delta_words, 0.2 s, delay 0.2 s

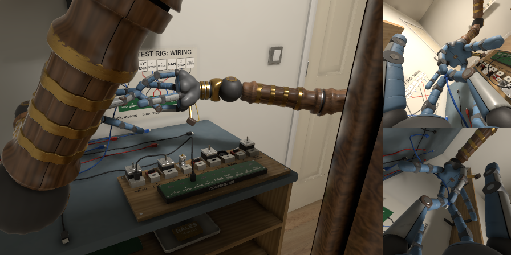R -151 213 827, -99 1 -15, -1 -100 0, 5, tips 0 -12 178, 123 0 175, 0 13 179, -115 0 177. L -175 213 818, 89 -11 45, 45 0 -89, 4, tips 0 12 178, 126 0 172, 0 -12 178, -129 0 171. Base. Camera 451, 0 37 93, 100 -1 0

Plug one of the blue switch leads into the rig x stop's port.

R right 0 open 3t500498500i499500500m500502499r499500500 L right 0 tipaway 0 close 4t500469477i492500504m500545460r499500499 B500500500
